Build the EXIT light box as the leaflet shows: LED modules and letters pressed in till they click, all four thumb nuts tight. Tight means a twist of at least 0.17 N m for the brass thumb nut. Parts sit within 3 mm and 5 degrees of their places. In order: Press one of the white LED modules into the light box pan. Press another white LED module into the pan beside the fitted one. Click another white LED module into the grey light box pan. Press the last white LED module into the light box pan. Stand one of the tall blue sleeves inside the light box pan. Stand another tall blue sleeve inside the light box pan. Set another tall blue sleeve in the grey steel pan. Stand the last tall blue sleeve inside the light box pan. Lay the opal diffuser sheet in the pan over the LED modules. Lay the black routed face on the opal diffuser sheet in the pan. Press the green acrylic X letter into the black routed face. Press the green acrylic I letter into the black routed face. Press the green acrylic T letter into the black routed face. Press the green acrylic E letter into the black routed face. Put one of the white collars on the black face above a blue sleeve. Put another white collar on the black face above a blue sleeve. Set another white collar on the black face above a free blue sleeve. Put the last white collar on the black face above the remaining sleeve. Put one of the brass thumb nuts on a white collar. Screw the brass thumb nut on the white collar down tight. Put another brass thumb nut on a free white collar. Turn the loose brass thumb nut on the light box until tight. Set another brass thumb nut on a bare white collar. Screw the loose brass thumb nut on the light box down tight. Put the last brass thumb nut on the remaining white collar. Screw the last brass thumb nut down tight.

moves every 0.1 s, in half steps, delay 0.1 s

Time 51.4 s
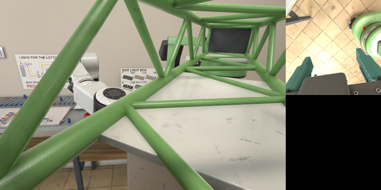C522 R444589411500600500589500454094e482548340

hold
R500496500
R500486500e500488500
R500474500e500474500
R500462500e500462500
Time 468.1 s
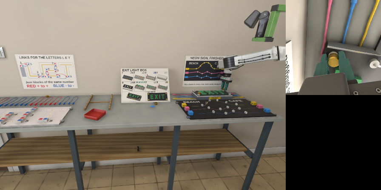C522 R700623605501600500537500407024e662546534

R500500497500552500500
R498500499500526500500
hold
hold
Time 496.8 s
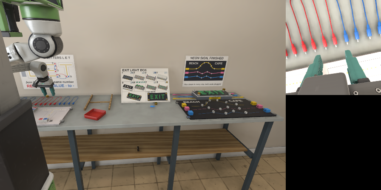C522 R325614526497596527600502505050e303546431

B500535500
B500532500
B500529500
B500526500
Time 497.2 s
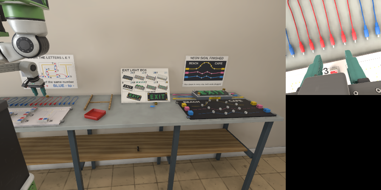C522 R307614524497596527600502505050e287546430

B500523500
B500519500
B500515500
B500512500
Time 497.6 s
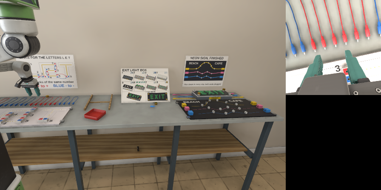C522 R299614523497596527600502505050e276546429

B500509500
hold
hold
hold
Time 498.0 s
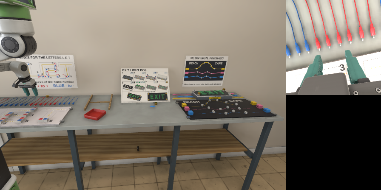C522 R295614522497596527600502505050e273546428

hold
hold
hold
R499500512
R497500528
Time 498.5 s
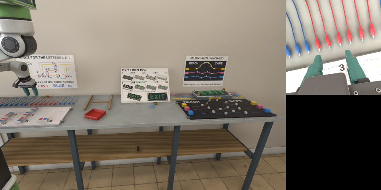C522 R295614522497596527600502505050e273546428

R495500551
R493500571
R491502587
R491502595e510496589
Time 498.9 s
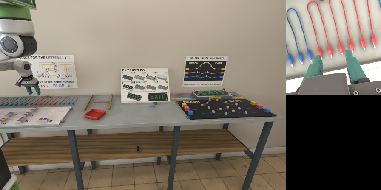C522 R294614533497596527600501505050e273546438

R491500597e515492592
R488498598e520494588
R491500590e524498582
R491502580e526500570
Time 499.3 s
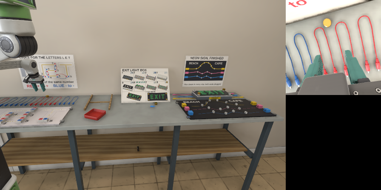C522 R292614553498596527600501505050e276546457

R494500560e521498552
R495500538e514496535
R497498518
hold
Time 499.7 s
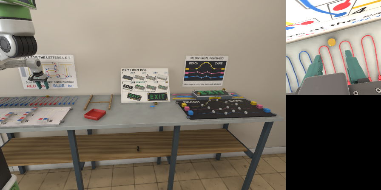C522 R291615566498596527600501505050e281545470

hold
hold
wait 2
R498500499
R496500499
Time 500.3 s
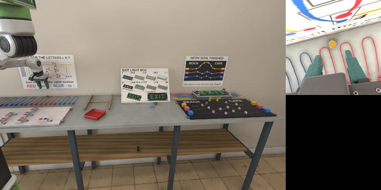C522 R290615567497596527600502505050e281545470

hold
hold
hold
R502508501500500500486
R499520504
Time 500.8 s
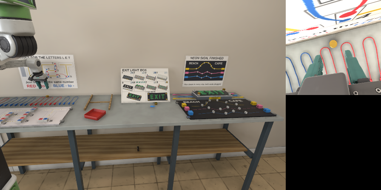C522 R290615567497596527600502505050e281545470

R499538509
R498552513
R501560516
R499560512
